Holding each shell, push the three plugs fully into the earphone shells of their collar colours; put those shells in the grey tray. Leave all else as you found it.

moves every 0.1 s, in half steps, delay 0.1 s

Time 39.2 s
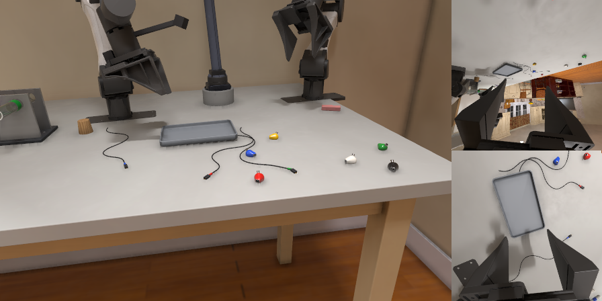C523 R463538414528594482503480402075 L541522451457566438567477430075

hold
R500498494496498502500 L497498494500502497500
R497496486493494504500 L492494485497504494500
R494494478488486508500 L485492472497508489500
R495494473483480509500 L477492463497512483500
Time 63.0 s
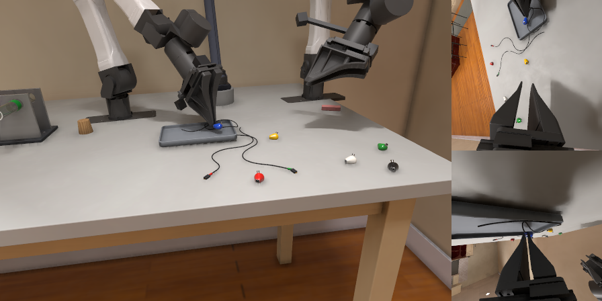C523 R489556415551565444574499567005 L539534417447575461539563567018

R497526503
R500518503501500499513
R500512500
hold
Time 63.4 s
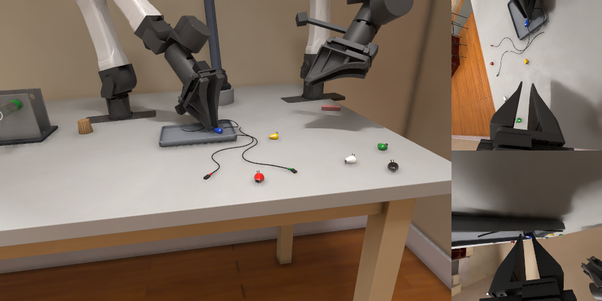C523 R489558415552564444575498567018 L539534417447575461539563567018

hold
hold
hold
R499490501499498501500 L505500486494502495500
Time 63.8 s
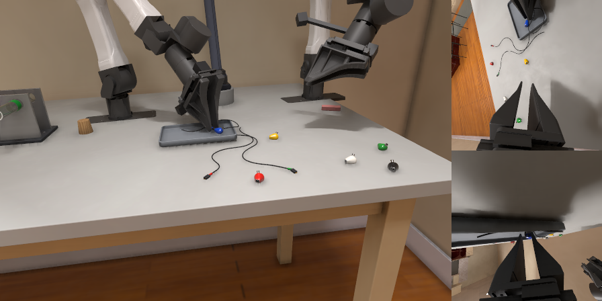C523 R489558415552564444575498567018 L539534417447575461539563567018

R501472499499494504500 L508500480493504493500
R503462491499488513500 L512502473490504490500
R509456484498482517500 L517502467488504489500
R512456476496478521500 L521504462487504488500
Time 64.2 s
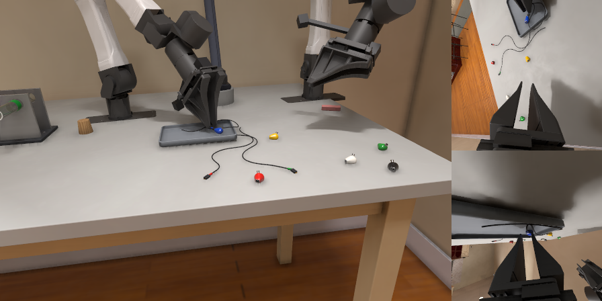C523 R488554414550569447570505572018 L541535414450576459544564564018

R513466471497474527512 L523504458487504485500
R513478468498472531500 L527504457485504484500
R512486470497474533500 L525504455487504485500
R512488470497474533500 L523506458487504485500
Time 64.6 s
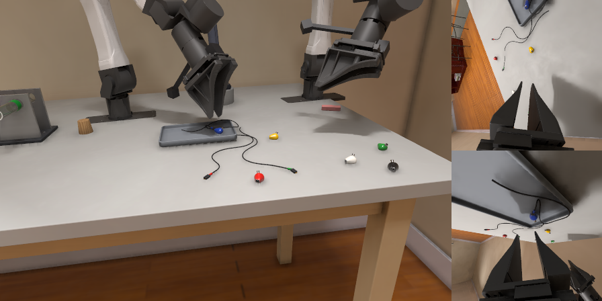C523 R491549409545576453554519582030 L545536407455577454551564557018

R515490470498472531500 L520506461488504486500
R516490465498472531500 L519504465488504489500
R514492467498472531500 L516502471490502490500
R511494464497474533500 L513502480493502493500
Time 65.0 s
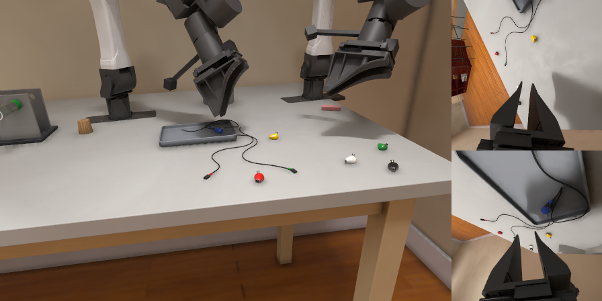C523 R494547402536583458533531589030 L547537402459577451557564552018

R509496461496476534500 L511502483
R510496460496476534500 L508502486496500496500
R511496461496474534500
R511496461496474534500
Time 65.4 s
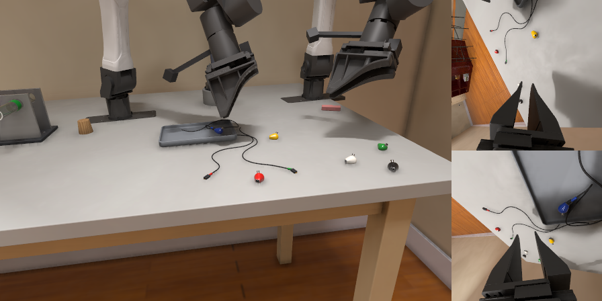C523 R496545396525588460510538592030 L548537401459577450558564551018

R510498463496474534500
R510500463497474535500
R509500461497474535500
R511500461496474534500
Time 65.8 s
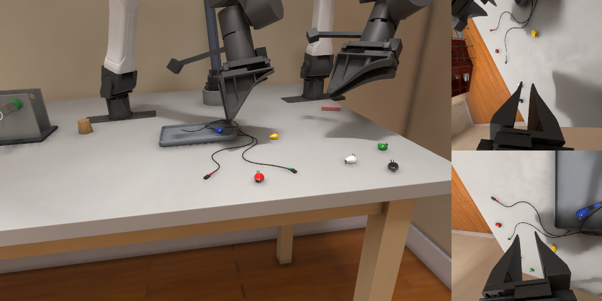C523 R499545389512591462485540590030 L548537401459577450558564551018

R513502463496474534500
R513504463496474534500
R513506463497472535500
R516506463498472534500
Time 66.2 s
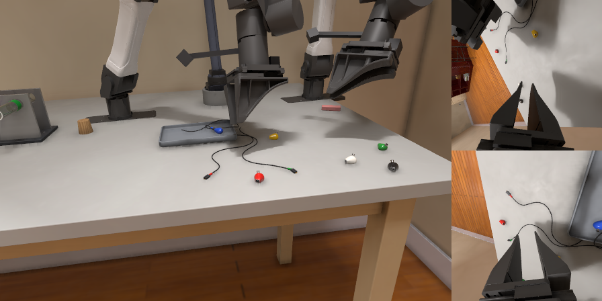C523 R502545383500592460461537584030 L548537401459577450558564551018

R517508461496472534500
R516510463496472534500
R513512463497474535500
R516512463497474535500
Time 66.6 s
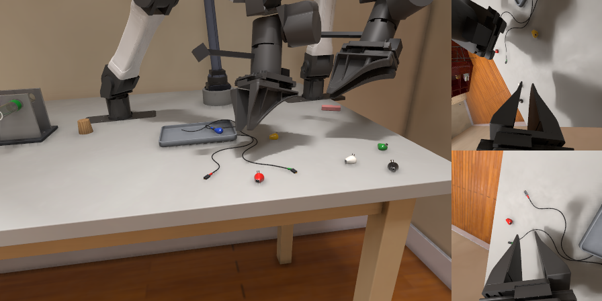C523 R505546375489589457440528574030 L548537401459577450558564551018

R517514461497474535500
R513516460497472535500
R513520460498472534500
R510524460497474533500
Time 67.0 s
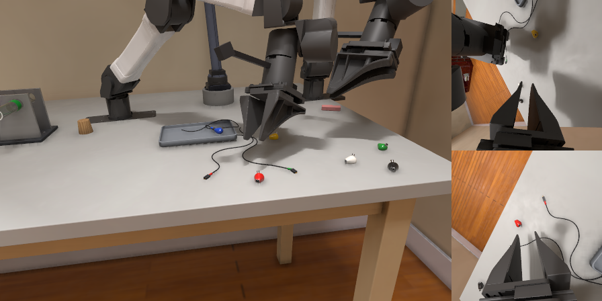C523 R508548368478585452423515562030 L548537401459577450558564551018

R510528460497478530500
R504530463497482524500
R504530466496486519500
R498532476498492514500
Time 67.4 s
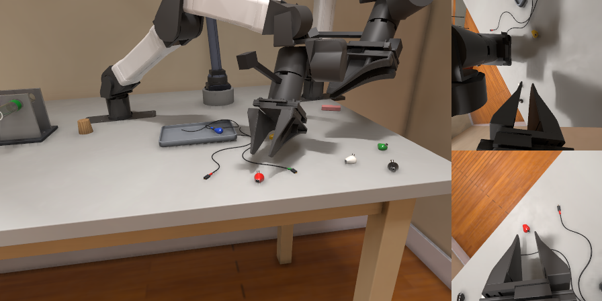C523 R510552362472580446414504551030 L548537401459577450558564551018

R494534486499496510500
R494526492500498506500
hold
hold
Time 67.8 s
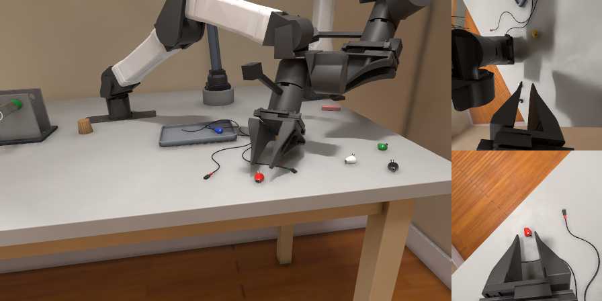C523 R510555360471579446413502549030 L548537401459577450558564551018

R494518495
R494522492500500503500
R493528490
R490534490
R490532493
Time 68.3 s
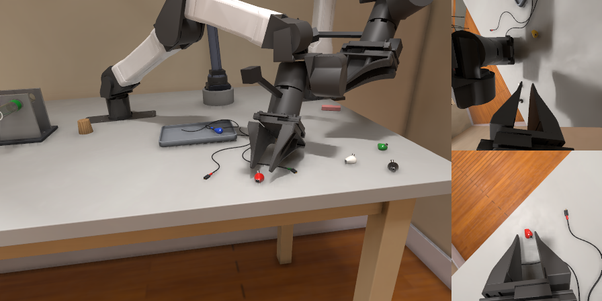C523 R509557359472579446413503549030 L548537401459577450558564551018

R491526495
hold
hold
hold
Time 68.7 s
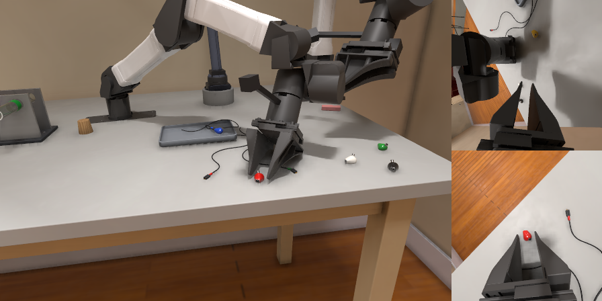C523 R509559359471579446413502549030 L548537401459577450558564551018

R499512499500500500500
R500510500
hold
hold
hold
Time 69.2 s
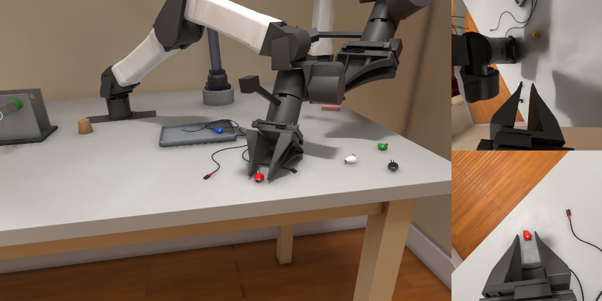C523 R509559359472579445413503549030 L548537401459577450558564551018

R499508499500500500470
hold
hold
hold
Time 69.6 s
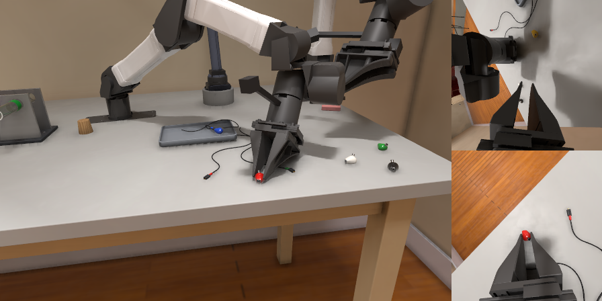C523 R509559359472579445413503549015 L548537401459577450558564551018

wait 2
R499480501500504494500 L501500490497502497500
R494458503500510489500 L495500487494504495500
R483454506501518484500 L492498482493506493500
R472454507501524479500 L485498481491508492500
R466454504499530475500 L481500479490510490500
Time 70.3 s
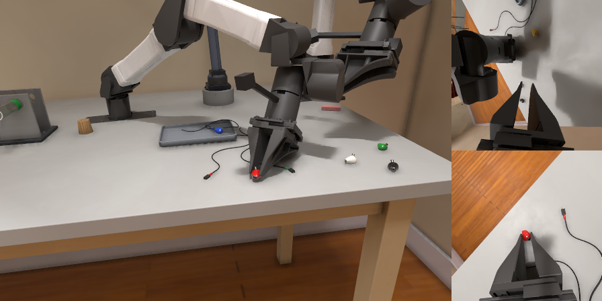C523 R506557360470581449417505556015 L547537400460576450561564548018

R462456506498534473500 L477500478490510490500
R459466508499536475500 L477500478488510492500
R455478513501536476500 L477500478487512491500
R457486514501536476500 L477500478488512489500
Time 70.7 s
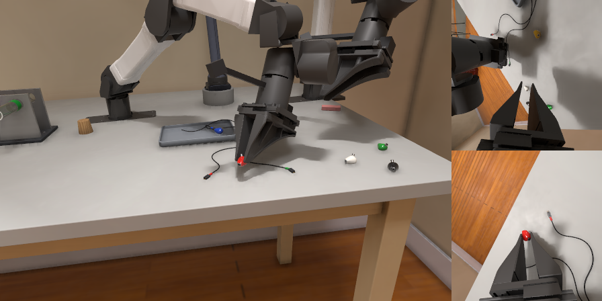C523 R500552361474585454433519572015 L542537398460575448566563540018

R461488513501536476500 L475502480490510490500
R466486510500538473500 L475502480490510490500
R466484510499538472500 L475500480488510489500
R465484514499538475500 L477502478488512489500
